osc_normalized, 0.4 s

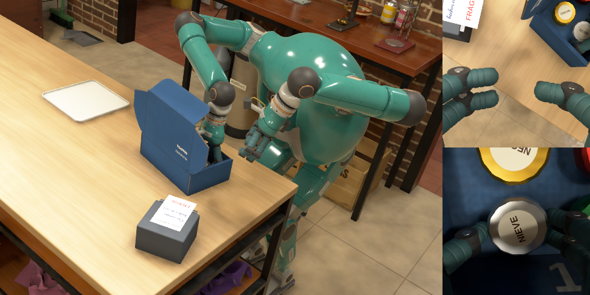R 519 62 821, 13 -1 -99, -1 -100 1, 51, tips 0 -34 145, 12 35 147, -12 34 146. L 582 265 1017, 23 -34 -91, -76 -65 5, 31, tips 0 25 130, 12 -23 131, -12 -23 131. Base. Camera 1415 978 1716, -61 -58 -54, -75 64 15

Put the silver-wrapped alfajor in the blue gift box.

[0.000, 0.001, 0.003, 0.000, 0.000, 0.000, 0.06, 0.000, -0.072, 0.008, 0.000, 0.074, 0.008, 0.000, 0.041, 0.003, 0.000, 0.000, 0.000, 0.000, 0.000, 0.000, 0.52, 0.000, 0.000, 0.000, 0.000, 0.000, 0.000, 0.000, 0.000, 0.000, 0.000, 0.000, 0.000]
